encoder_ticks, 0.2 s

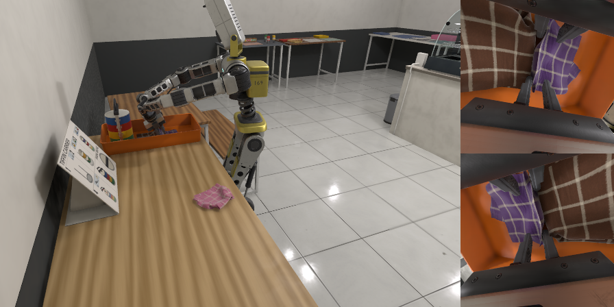R joints 76 7 -103 39 106 -89 -72, 494 -103 37, -39 3 -92, 90 21 -38, 22. L joints 76 0 -104 43 113 -77 -38, 475 -14 37, -34 -21 -92, -90 -21 38, 22. Torso joints 451. Base. Camera 247 1592 760, -9 -87 -48, -99 11 0
2908,2129,881,2488,3254,1038,1231,22,2908,2049,868,2533,3336,1169,1621,22,451,0,0,2048

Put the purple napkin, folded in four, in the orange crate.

2931,2180,863,2600,3259,1084,1282,22,2924,2076,860,2610,3318,1201,1666,22,452,0,0,2048
